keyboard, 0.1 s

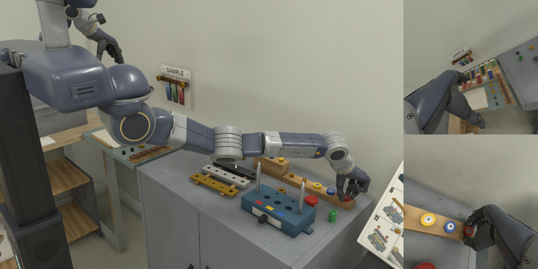R 451 618 906, 0 100 0, 88 0 47, 23, tips 15 27 124, 24 64 126, 6 65 125, -10 41 66, -21 40 60. L -351 252 1256, 0 100 -1, -54 0 -84, 96, tips 15 12 123, 21 -106 124, 4 -106 125, -13 -107 122, -28 -104 102. Base. Camera 1555, -1 40 92, 100 2 0

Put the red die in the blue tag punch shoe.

R> x16 thumb 1 7 -2 index -1 -2 -1 middle 0 -1 -1 ring 0 0 -2 little 0 0 -2
